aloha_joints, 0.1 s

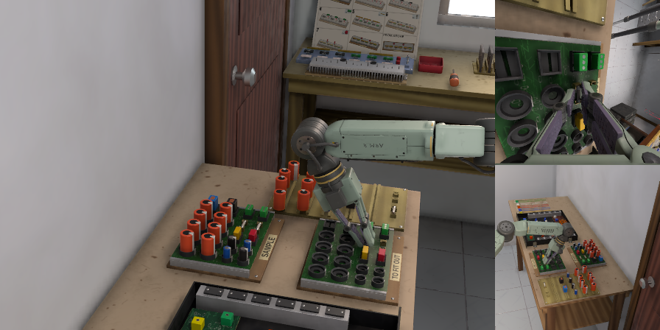R joints -15 109 109 64 62 113 85, 750 -90 36, -39 33 -86, -66 55 51, 13. Torso joints 566. Base. Camera 1544 940 809, -40 -81 -43, -90 44 3
[-0.258, 1.897, 1.904, 1.115, 1.087, 1.972, 1.490, 0.11, 0.566, 0.000, 0.000, 0.000]

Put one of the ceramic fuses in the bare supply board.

[-0.268, 1.902, 1.895, 1.125, 1.084, 1.962, 1.488, 0.11, 0.566, 0.000, 0.000, 0.000]
